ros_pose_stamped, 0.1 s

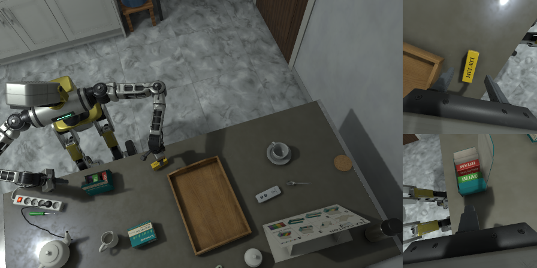R 368 -126 137, 5 57 -82, 100 -10 0, 0. L 416 374 103, 2 -9 -100, -99 -17 0, 70. Base. Camera 1165 413 1784, -42 13 -90, 37 93 -4
right_pose: {position: {x: 0.3679, y: -0.1259, z: 0.1368}, orientation: {x: -0.706, y: -0.641, z: -0.223, w: 0.204}}
right_gripper: {position: 0.0000}
left_pose: {position: {x: 0.4164, y: 0.3738, z: 0.1029}, orientation: {x: 0.765, y: -0.643, z: 0.034, w: 0.028}}
left_gripper: {position: 0.0704}
base: {forward: 0.0000, left: 0.0000, turn_left: 0.000}

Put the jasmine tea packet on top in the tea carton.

right_pose: {position: {x: 0.3679, y: -0.1258, z: 0.1369}, orientation: {x: -0.706, y: -0.641, z: -0.223, w: 0.204}}
right_gripper: {position: 0.0004}
left_pose: {position: {x: 0.4156, y: 0.3732, z: 0.0949}, orientation: {x: 0.765, y: -0.643, z: 0.034, w: 0.027}}
left_gripper: {position: 0.0504}
base: {forward: -0.0002, left: 0.0000, turn_left: 0.000}
